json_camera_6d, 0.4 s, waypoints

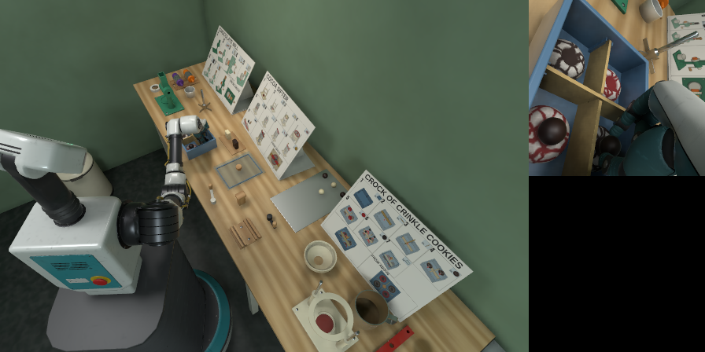R -295 -182 1424, 25 52 82, -29 -77 57, 10, tips 15 29 125, 16 63 126, 7 45 67, -10 41 59, -22 41 54. Base. Camera 1072, 0 -60 -80
{"arm": {"position": [-0.295, -0.182, 1.424], "rotation": [-0.924, 0.380, 0.039, -0.291, -0.766, 0.573], "gripper": 0.010, "thumb": [0.015, 0.029, 0.125], "index": [0.016, 0.063, 0.126], "middle": [0.007, 0.045, 0.067], "ring": [-0.010, 0.041, 0.059], "little": [-0.022, 0.041, 0.054]}, "base": [0.000, 0.000, 0.000]}

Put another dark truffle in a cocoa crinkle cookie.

{"arm": {"position": [-0.295, -0.179, 1.429], "rotation": [-0.924, 0.382, 0.029, -0.299, -0.766, 0.569], "gripper": 0.000, "thumb": [0.016, 0.036, 0.122], "index": [0.016, 0.057, 0.124], "middle": [0.007, 0.045, 0.067], "ring": [-0.010, 0.040, 0.061], "little": [-0.021, 0.040, 0.055]}, "base": [0.000, 0.000, 0.001]}
